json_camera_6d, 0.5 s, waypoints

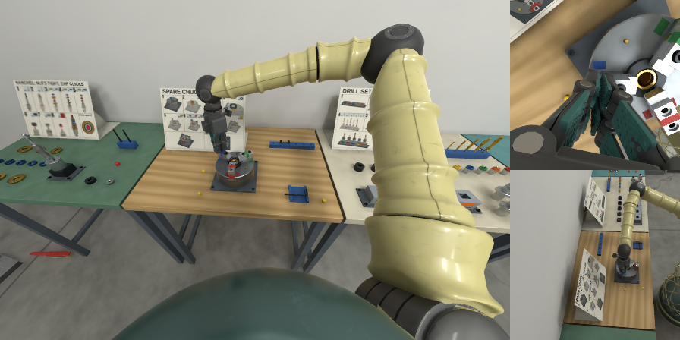R -146 -95 713, 0 70 71, 61 57 -56, 3. Base. Head -15 45. Camera 1426, 0 -71 -71
{"arm": {"position": [-0.146, -0.095, 0.713], "rotation": [0.796, -0.431, 0.425, 0.605, 0.566, -0.560], "gripper": 0.003}, "base": [0.000, 0.000, 0.000], "head": [-0.261, 0.785]}

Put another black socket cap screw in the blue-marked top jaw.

{"arm": {"position": [-0.146, -0.096, 0.713], "rotation": [0.504, -0.613, 0.608, 0.863, 0.356, -0.357], "gripper": 0.018}, "base": [0.000, 0.000, 0.000], "head": [-0.259, 0.784]}
